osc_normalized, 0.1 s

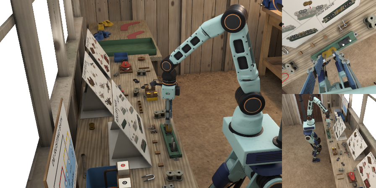R 352 -165 153, 1 1 -100, -29 -96 -1, 47. Base. Camera 602 1206 1007, -8 -88 -46, -99 10 -3

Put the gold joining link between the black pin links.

[-0.013, -0.023, -0.089, 0.000, -0.002, 0.010, 0.42, 0.000, 0.000, 0.000]
